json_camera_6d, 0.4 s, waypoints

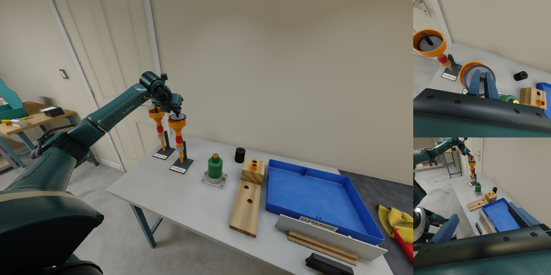R 462 43 84, -53 3 85, 68 -58 44, 110. L -139 -125 658, 18 23 96, 97 14 -21, 11. Base. Head 26 32. Camera 599, 0 -85 -53
{"right": {"position": [0.462, 0.043, 0.084], "rotation": [-0.506, -0.814, -0.286, 0.683, -0.580, 0.443], "gripper": 0.110}, "left": {"position": [-0.139, -0.125, 0.658], "rotation": [0.184, -0.962, 0.202, 0.967, 0.140, -0.213], "gripper": 0.011}, "base": [0.000, 0.000, 0.000], "head": [0.453, 0.559]}

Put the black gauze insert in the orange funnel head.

{"right": {"position": [0.462, 0.044, 0.084], "rotation": [-0.506, -0.814, -0.286, 0.683, -0.580, 0.443], "gripper": 0.110}, "left": {"position": [-0.143, -0.125, 0.664], "rotation": [0.181, -0.962, 0.203, 0.968, 0.137, -0.211], "gripper": 0.000}, "base": [0.000, 0.000, 0.000], "head": [0.453, 0.559]}
